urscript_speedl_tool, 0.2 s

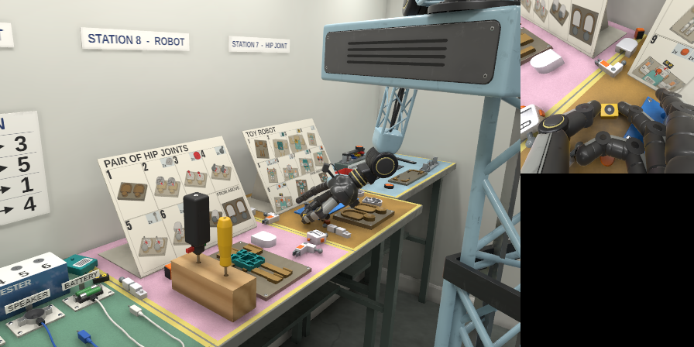R 155 482 1251, -76 65 5, 7 0 100, 26, tips 0 -22 176, 30 90 178, 0 27 181, -30 -25 119. Camera 510, 0 27 96, 100 -1 0

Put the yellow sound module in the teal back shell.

speedl(in_tool([0.011, 0.001, -0.007, 0.00, 0.00, 0.00]), a=5)
rq_move(236)
set_thumb([0.000, 0.000, 0.000])
set_index([0.000, 0.000, 0.000])
set_middle([0.000, 0.000, 0.000])
set_ring([0.000, 0.000, 0.000])
